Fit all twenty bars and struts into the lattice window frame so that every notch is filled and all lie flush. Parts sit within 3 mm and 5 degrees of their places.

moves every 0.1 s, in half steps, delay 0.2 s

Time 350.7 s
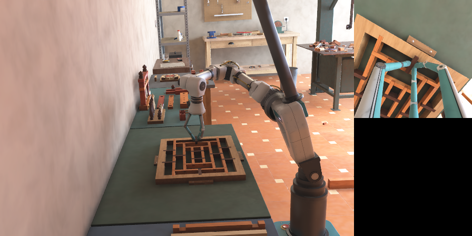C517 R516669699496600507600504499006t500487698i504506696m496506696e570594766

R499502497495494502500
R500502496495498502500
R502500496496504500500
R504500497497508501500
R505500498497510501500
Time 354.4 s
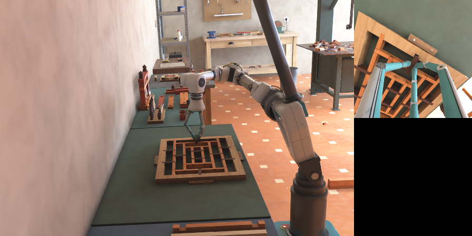C517 R516668698496600496600504500006t500488698i504507696m496507696e575598770

hold
R497502501
hold
R496498498
R499498497
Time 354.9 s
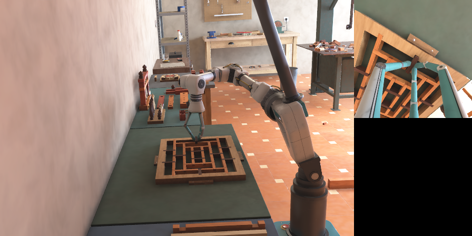C517 R516669698497600495600503500006t500488698i504507696m496507697e575599770

R503498495502500501500
R503500495
hold
hold
R504498497
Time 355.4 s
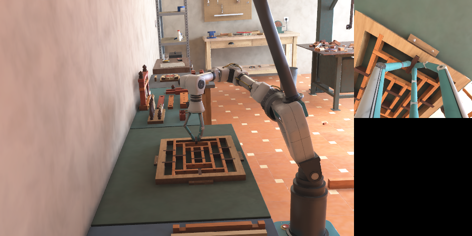C517 R516670698497600496600503500006t500488698i504507697m496507696e575599770

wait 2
R503498499496500500500
R503500499493500501500
R503500499491502500500
R503500499493504501500
R501500498494498499500
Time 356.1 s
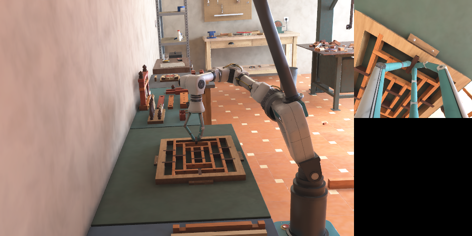C517 R516670698496600494600504500006t500488698i504507696m496507696e576600770

R501500498496494500500
R501502498496494500500
R503502499497500501500
R503504499496502500500
R503506499
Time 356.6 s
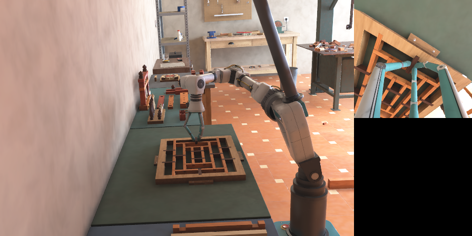C517 R516670698497599490600503501006t500488698i504507697m496507696e578602772

R503506499
R503508499
hold
hold
hold
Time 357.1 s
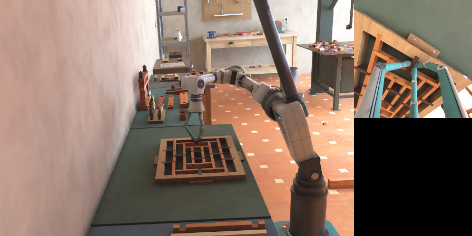C517 R516670698496599487600504500006t500488698i504507696m496507696e579603772

R501502498
R501498498504500500500
R502496496509500500500
R502494496513500500500
R502494496515500501500
R502494496515500501500e480478486
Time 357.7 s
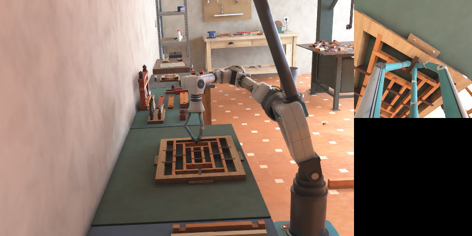C517 R516670699496599489600504500006t500488698i504507697m496507696e579602772

R502494496511500501500
hold
hold
hold
R503498499504500500500
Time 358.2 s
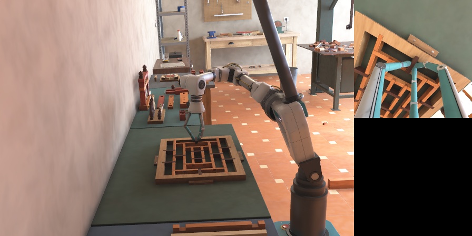C517 R516670699496600498600504501006t500488698i504507697m496507696e575598769

R504498497507500499500
R502500496509504500500
hold
R502498496504500500500
R504498497504492500500
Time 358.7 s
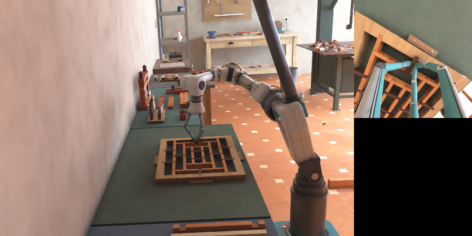C517 R516670698496600501600504500006t500488698i504507697m496507696e573597768

R504500497504494500500
R502502496504500500500
hold
R501504498
R503506499
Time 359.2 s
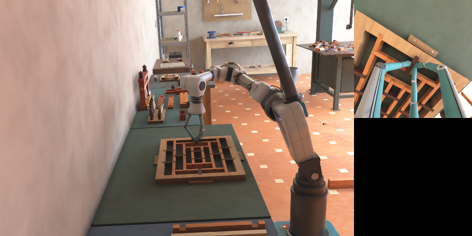C517 R516670698496600504600504501006t500488698i504507697m496507696e571596767

R503506499
hold
hold
hold
Rt500519494i484486492m516486492
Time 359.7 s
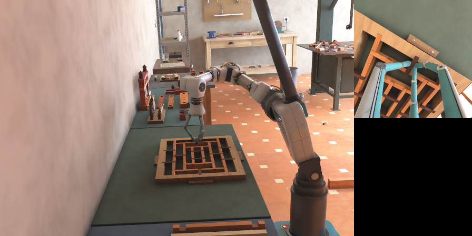C517 R516672698496600504600504501006t500488698i504507697m496507696e571596767

Rt500514496i491490495m510490495
Rt500510497i495493497m505493497
R505498498t500508498i498495499m502495499
R510498498501500498500t500506499i501496500m500496500
R507496499500500487500t500505499i502497501m499497501
R501496498498500474500t500505499i503499501m498499501
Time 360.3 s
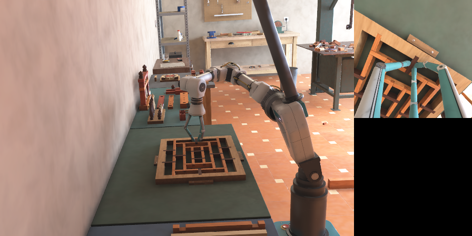C517 R516672698496600504600504501008t500486699i505506697m495506697e571596767

R495496497496500464500t500505499i503499501m497499501
R494496499496502460500i503500500m497500500e449492472
R494496499496502460500t500504499
R492496498499500459500
R492496498499500459500i503500501m498500501
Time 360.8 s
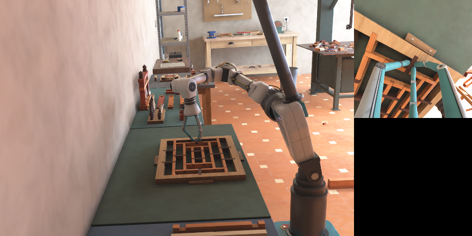C517 R517671698519598502598481500011t500484700i508506698m492506698e564595763

R492496498498500461500
R496498498498500472500
hold
Rt500504499i501500500
Rm499500500
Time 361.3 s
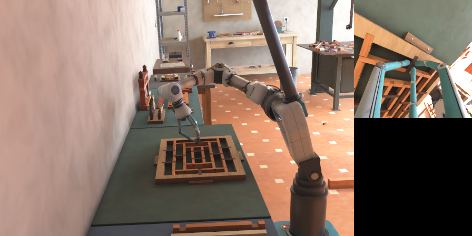C517 R516670698541591501591459501014t500484700i510507699m490507699e554596756

hold
hold
R503496499t500502499i502500500m498500500
R501494498t500495499i508504500m492504500
Rt500488500i514507501m486507501
